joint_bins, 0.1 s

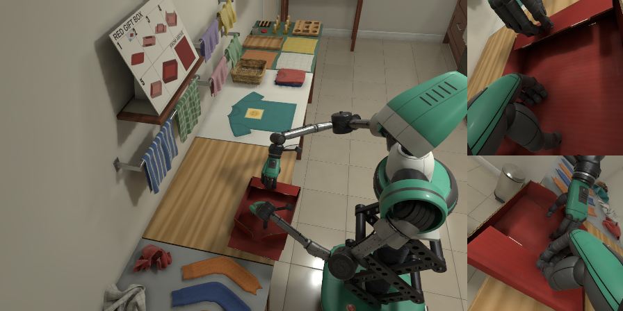R joints 64 35 -61 80 93 -68 -52, 530 -75 67, 0 3 -100, 8 100 3, 0, tips 14 51 119, 23 53 124, 4 53 123, -13 57 122, -28 59 109. L joints 40 22 -30 83 57 -74 -40, 549 92 17, 1 0 -100, -43 90 0, 62, tips 15 -8 124, 21 -87 125, 4 -84 125, -12 -85 122, -26 -84 111. Torso joints 255. Base. Camera 359 1027 1303, 23 -70 -68, -96 -26 -6

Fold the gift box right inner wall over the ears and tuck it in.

128 128 128 128 128 128 128 8 128 128 128 128 128 128 128 128 128 128 128 128 128 128 128 128 128 128 128 128 128 128 125 128 129 128 128 127 128 128 128 128 128 128 128 128 128 128 128 128 128 128
